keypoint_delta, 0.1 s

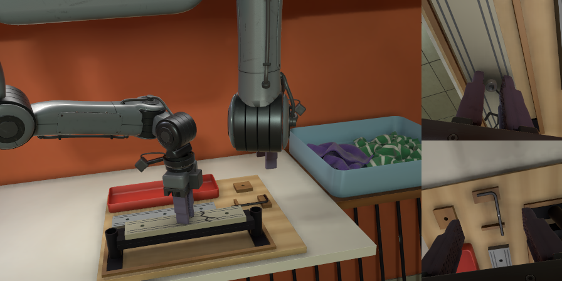R 123 427 968, 0 100 0, 18 0 -98, 72. L -89 486 798, 1 100 1, 30 -1 95, 22. Base. Camera 590, -2 36 93, 100 6 0

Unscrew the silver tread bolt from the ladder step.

R500500500 L500500501516500489484500507
